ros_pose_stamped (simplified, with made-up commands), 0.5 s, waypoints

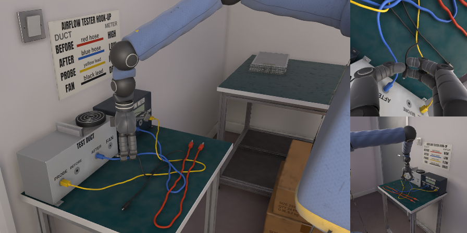R 767 67 82, -2 3 -100, -82 57 4, 1, tips 0 -18 159, 15 4 161, -15 7 161. Camera 17 696 685, 59 -69 -42, -76 -65 1
pose: {position: {x: 0.7669, y: 0.0670, z: 0.0820}, orientation: {x: 0.466, y: -0.885, z: -0.017, w: 0.005}}
gripper: {position: 0.0013}
thumb: {thumb_x: 0.0000, thumb_y: -0.0184, thumb_z: 0.1592}
index: {index_x: 0.0152, index_y: 0.0036, index_z: 0.1606}
middle: {middle_x: -0.0152, middle_y: 0.0071, middle_z: 0.1613}

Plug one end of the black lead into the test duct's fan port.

pose: {position: {x: 0.8324, y: 0.0232, z: 0.0638}, orientation: {x: 0.204, y: -0.979, z: -0.016, w: 0.010}}
gripper: {position: 0.0000}
thumb: {thumb_x: 0.0000, thumb_y: -0.0031, thumb_z: 0.1506}
index: {index_x: 0.0152, index_y: -0.0077, index_z: 0.1533}
middle: {middle_x: -0.0152, middle_y: -0.0067, middle_z: 0.1534}
